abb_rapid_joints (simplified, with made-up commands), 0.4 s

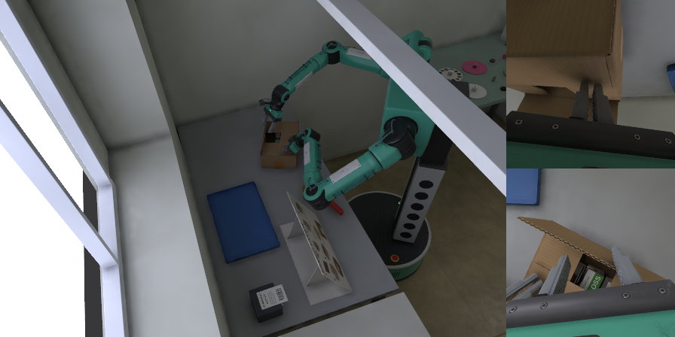R joints 90 20 -102 79 84 -52 15, 725 5 205, 32 34 -89, 73 -68 0, 60. L joints 56 33 -81 112 18 -74 72, 610 71 130, 70 -13 -71, 19 98 0, 7. Torso joints 691. Base. Camera 211 1464 1635, 26 -61 -75, -95 -30 -8
T_ROB_R: MoveAbsJ [89.7,19.8,-101.5,79.2,84.5,-51.7,15.1], v10, fine, tool0;
T_ROB_R: g_MoveTo 60.0;
T_ROB_L: MoveAbsJ [56.0,33.4,-80.8,112.4,17.8,-73.8,71.7], v10, fine, tool0;
T_ROB_L: g_MoveTo 7.1;
Set_torso [691.4];
Set_base [0.0,0.0,0.0];

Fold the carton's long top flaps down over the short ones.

T_ROB_R: MoveAbsJ [84.9,29.1,-102.0,94.3,65.1,-37.9,29.7], v200, fine, tool0;
T_ROB_R: g_MoveTo 59.7;
T_ROB_L: MoveAbsJ [55.8,33.3,-81.0,112.0,18.3,-73.6,71.5], v10, fine, tool0;
T_ROB_L: g_MoveTo 8.5;
Set_base [-0.1,0.0,0.0];
